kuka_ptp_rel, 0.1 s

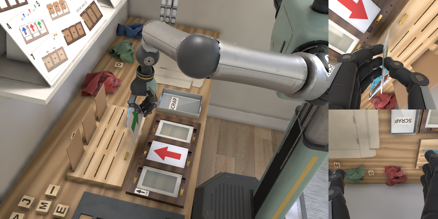R joints 142 36 -134 100 -76 37 52, 530 -279 408, 0 0 -100, 0 100 0, 126, tips 0 -75 145, 23 74 147, 0 74 147, -23 74 147. L joints 107 23 -116 95 -70 10 11, 563 125 210, 6 3 -100, 86 50 7, 0, tips 0 8 145, 23 -7 146, 0 -6 147, -23 -6 147. Torso joints 789. Base. Camera 414 912 963, 6 -73 -68, -99 -15 8

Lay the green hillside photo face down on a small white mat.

L: PTP_REL {A1 -0.82, A2 -2.08, A3 2.06, A4 2.02, A5 -2.22, A6 -1.20, A7 14.41}
